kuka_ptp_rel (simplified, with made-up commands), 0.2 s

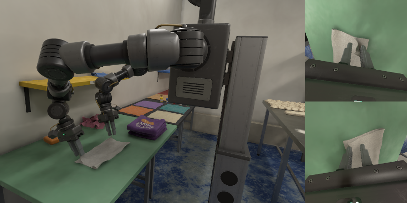R joints 81 -6 -122 55 -62 32 65, 498 -13 48, -37 12 -92, -93 -3 36, 22. L joints 84 21 -123 71 -63 27 50, 501 233 49, -37 -12 -92, 93 -6 -36, 22. Torso joints 776. Base. Camera -41 779 467, 35 -91 -23, -93 -37 6

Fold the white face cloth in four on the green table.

R: PTP_REL {A1 2.98, A2 3.79, A3 3.99, A4 10.74, A5 -0.68, A6 -9.73, A7 5.61}
L: PTP_REL {A1 2.83, A2 3.71, A3 2.37, A4 9.76, A5 0.96, A6 -8.73, A7 4.09}
